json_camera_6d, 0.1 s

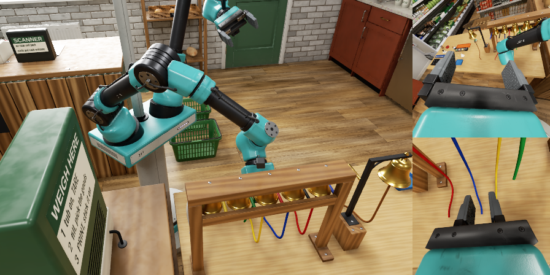R 176 188 888, 15 95 -27, -98 11 -15, 30. L 121 -356 967, 47 67 -57, -81 59 3, 94. Camera 1619, -1 -80 -60
{"right": {"position": [0.176, 0.188, 0.888], "rotation": [0.114, -0.283, -0.952, -0.982, 0.113, -0.151], "gripper": 0.030}, "left": {"position": [0.121, -0.356, 0.967], "rotation": [-0.354, -0.452, -0.819, -0.809, 0.587, 0.025], "gripper": 0.094}}

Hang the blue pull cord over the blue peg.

{"right": {"position": [0.196, 0.222, 0.900], "rotation": [0.108, -0.280, -0.954, -0.983, 0.115, -0.145], "gripper": 0.030}, "left": {"position": [0.121, -0.356, 0.967], "rotation": [-0.354, -0.453, -0.818, -0.809, 0.587, 0.026], "gripper": 0.094}}
